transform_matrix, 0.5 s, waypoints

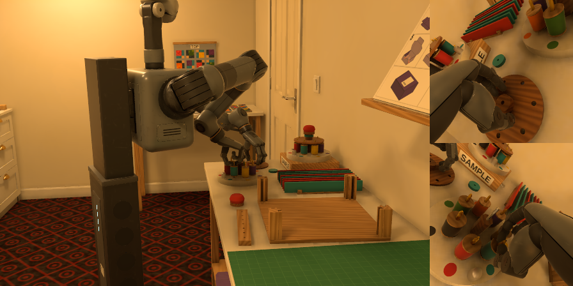R 411 127 73, 7 -4 -100, 93 -35 8, 0, tips 17 35 107, 24 51 109, 6 45 63, -14 43 56. L 610 310 25, 0 0 -100, -34 94 0, 44, tips 17 -17 123, 26 -77 124, 6 -77 124, -13 -40 66. Base. Camera -429 -1401 560, 43 88 -22, 90 -45 -2
right matrix: 0.350 0.934 0.069 0.411 0.937 -0.347 -0.045 0.127 -0.018 0.081 -0.997 0.073; gripper: 0.000; thumb: 0.017 0.035 0.107; index: 0.024 0.051 0.109; middle: 0.006 0.045 0.063; ring: -0.014 0.043 0.056
left matrix: -0.940 -0.342 0.000 0.610 -0.342 0.940 -0.001 0.310 0.000 -0.001 -1.000 0.025; gripper: 0.044; thumb: 0.017 -0.017 0.123; index: 0.026 -0.077 0.124; middle: 0.006 -0.077 0.124; ring: -0.013 -0.040 0.066
base: 0.000 0.000 0.000

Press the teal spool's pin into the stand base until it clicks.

right matrix: 0.349 0.935 0.068 0.411 0.937 -0.346 -0.048 0.126 -0.021 0.080 -0.997 0.060; thumb: 0.019 0.041 0.105; index: 0.023 0.045 0.106; ring: -0.013 0.043 0.056
left matrix: -0.940 -0.342 -0.001 0.610 -0.342 0.940 -0.001 0.310 0.001 0.000 -1.000 0.024; ring: -0.013 -0.041 0.066
